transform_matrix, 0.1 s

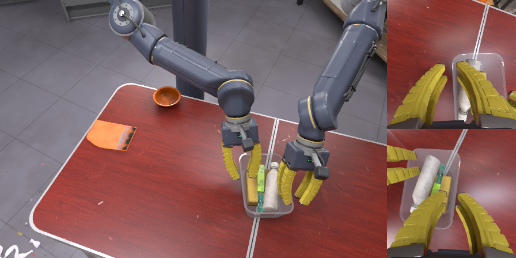R 715 168 64, 49 16 -86, 6 -99 -15, 23. L 788 290 66, 51 -11 -85, 5 -99 16, 23. Camera 1117 35 778, -61 -1 -79, -2 100 0
right matrix: 0.869 0.056 0.491 0.715 -0.028 -0.986 0.161 0.168 0.494 -0.154 -0.856 0.064; gripper: 0.023
left matrix: 0.859 0.055 0.509 0.788 0.126 -0.986 -0.107 0.290 0.496 0.156 -0.854 0.066; gripper: 0.023

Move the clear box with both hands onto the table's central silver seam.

right matrix: 0.870 0.053 0.491 0.710 -0.030 -0.987 0.161 0.166 0.493 -0.154 -0.856 0.090; gripper: 0.022
left matrix: 0.860 0.055 0.507 0.783 0.125 -0.986 -0.106 0.292 0.495 0.155 -0.855 0.091; gripper: 0.022
